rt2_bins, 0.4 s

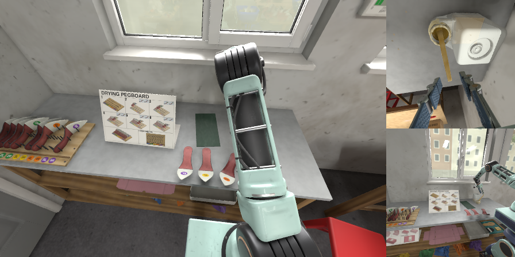R 671 -121 200, 8 -53 -84, 99 16 -1, 46. Base. Head 6 49. Camera -3 144 762, 66 7 -75, 10 -99 0

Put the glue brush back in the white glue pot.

0 130 107 135 212 141 129 171 128 128 128 128 128
